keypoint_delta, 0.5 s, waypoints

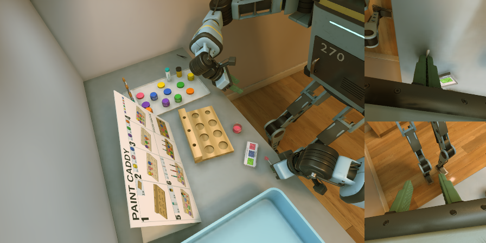R 193 576 600, 76 65 6, 7 0 -100, 50. L 283 667 265, -13 94 31, -93 0 -37, 1. Base. Camera 683, -7 80 59, 100 8 0

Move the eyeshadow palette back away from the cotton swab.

R500500500 L500504501504501500496501497 B500500500
